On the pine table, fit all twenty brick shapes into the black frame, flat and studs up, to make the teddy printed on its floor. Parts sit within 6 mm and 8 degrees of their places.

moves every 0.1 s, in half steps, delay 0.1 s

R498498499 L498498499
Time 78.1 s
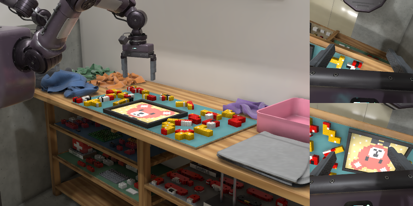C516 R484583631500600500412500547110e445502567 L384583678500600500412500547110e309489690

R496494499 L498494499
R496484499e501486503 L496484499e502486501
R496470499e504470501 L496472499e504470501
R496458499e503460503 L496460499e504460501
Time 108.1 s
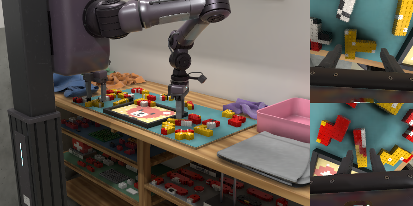C516 R522621630500600501473501404034e544513570 L431621699500600500578500438082e368522722

L499498499
hold
hold
L499504499
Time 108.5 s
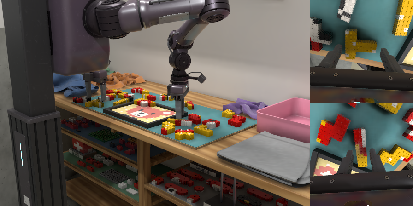C516 R522621630500600501473501404034e544513570 L431621699500600500579500438082e368522722

L499510499e510498504
L500516497e514498505
L500518497
L499516499
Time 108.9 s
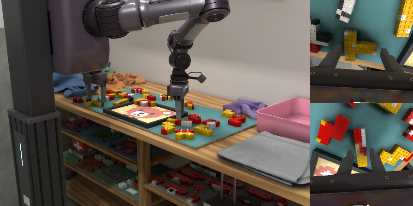C516 R522621630500600501473501404034e544513570 L431624699500600500579500438082e369521722

L499512499
L499508499
L500502497501500499460
L500500497501500499460
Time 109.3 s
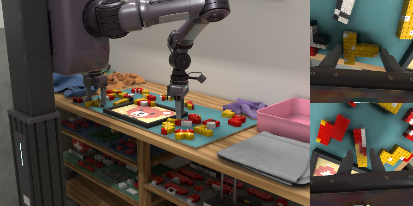C516 R522621630500600501473501404034e544513571 L431627699500600500579500438082e370523722

L499498499500500500460
L499498499
L499498499500498500460
L499498499500500500490
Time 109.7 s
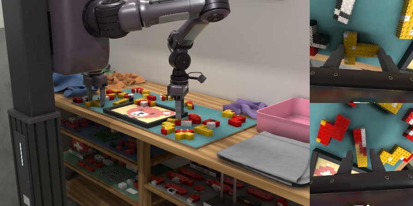C516 R522621630500600501473501404034e544513571 L431627699500600500579500439070e370523722

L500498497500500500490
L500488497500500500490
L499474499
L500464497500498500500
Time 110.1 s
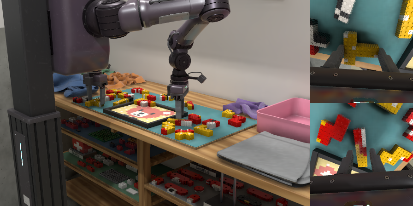C516 R522621630500600501473501404034e544513571 L431624699500600500579500438070e369522722

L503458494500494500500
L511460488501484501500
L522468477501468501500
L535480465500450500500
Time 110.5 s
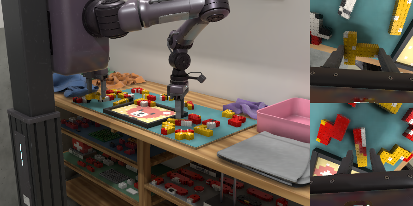C516 R522621630500600501473501404034e544513571 L434616697500600501587500450071e371520723

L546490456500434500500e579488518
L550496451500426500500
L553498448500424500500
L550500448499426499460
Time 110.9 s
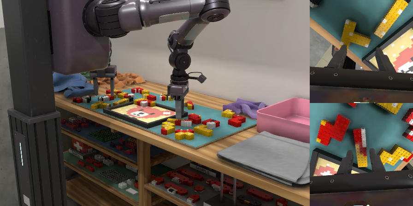C516 R522621630500600501473500404034e544513571 L445615686499600500600501501060e390519726

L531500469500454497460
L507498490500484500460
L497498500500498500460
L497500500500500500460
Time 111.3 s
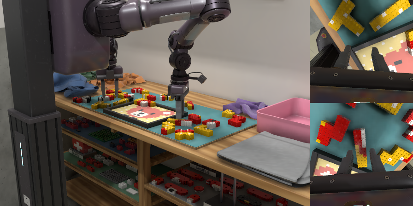C516 R522621630500600501473501404034e544513571 L449615682500600500597500522036e397520726

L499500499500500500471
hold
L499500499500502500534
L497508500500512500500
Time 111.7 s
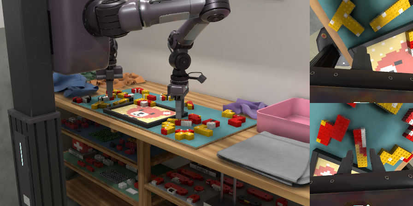C516 R522621630500600501473501404034e544513571 L449615683500600500598500522000e397520726

L494516503499526499500
L492514506499546499500
L489508509500564500500
L488502510500576500500
